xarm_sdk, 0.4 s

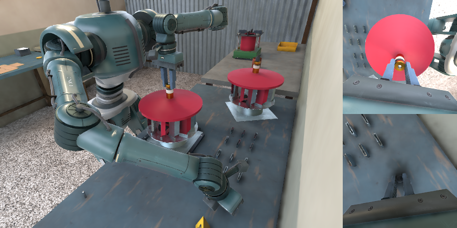R 586 -209 17, 15 40 -91, 94 -35 0, 16. L 282 -1 259, 0 0 -100, -98 19 0, 27. Base. Camera 663 -596 561, -46 72 -52, 86 51 -6
right.set_servo_cartesian([586.1, -208.9, 17.0, 179.8, -25.2, 69.6])
right.set_gripper_position(125)
left.set_servo_cartesian([282.2, -0.9, 258.7, 179.9, 0.2, -101.0])
left.set_gripper_position(208)
base.move(0.0, 0.0, 0.0)

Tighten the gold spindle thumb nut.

right.set_servo_cartesian([586.1, -209.0, 16.8, 179.7, -25.2, 69.5])
right.set_gripper_position(0)
left.set_servo_cartesian([279.5, -0.1, 258.6, 179.9, 0.1, -153.8])
left.set_gripper_position(181)
base.move(-0.2, 0.1, 0.0)
